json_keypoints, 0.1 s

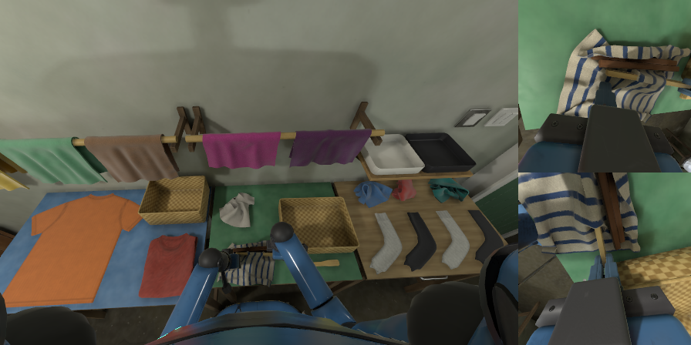R 351 -93 825, 0 0 -100, 100 -9 0, 8. L 329 78 797, 18 -29 -94, -5 -96 28, 0. Base. Head -3 52. Camera 105 -4 1684, 62 -3 -78, -5 -100 0
{"right": {"points": [350.6, -92.3, 944.6, 337.0, -91.5, 824.6, 364.8, -93.9, 824.6]}, "left": {"points": [308.0, 112.2, 910.1, 328.7, 68.4, 799.9, 329.6, 87.5, 794.3]}, "base": [0.0, 0.0, 0.000], "head": [-0.053, 0.900]}

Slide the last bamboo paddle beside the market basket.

{"right": {"points": [346.1, -94.7, 946.8, 336.4, -93.3, 826.8, 356.3, -95.7, 826.9]}, "left": {"points": [307.3, 112.3, 906.1, 327.5, 68.8, 795.7, 328.5, 88.0, 790.1]}, "base": [-0.1, 0.0, 0.000]}
